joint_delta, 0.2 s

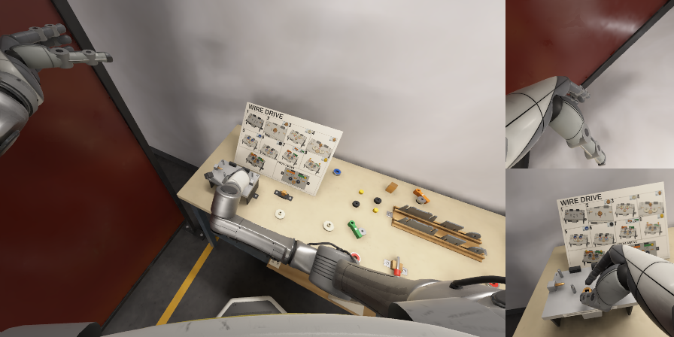R joints 22 1 -57 84 -33 -79 134, 609 65 123, 53 41 -74, 61 -79 0, 9, tips 15 32 134, 17 65 136, 7 48 68, -11 46 60. L joints 24 72 12 144 -147 77 -41, 552 291 634, 83 -56 -10, -56 -82 -7, 104, tips 9 10 133, 25 -112 135, 6 -113 135, -11 -113 131. Torso joints 889. Base. Camera 130 -1 781, 62 -3 -78, -5 -100 0

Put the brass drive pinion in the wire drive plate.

R487524505582509451467510t499492500i499510500m500498503r500498504 L502500499501501502500500 B500500500
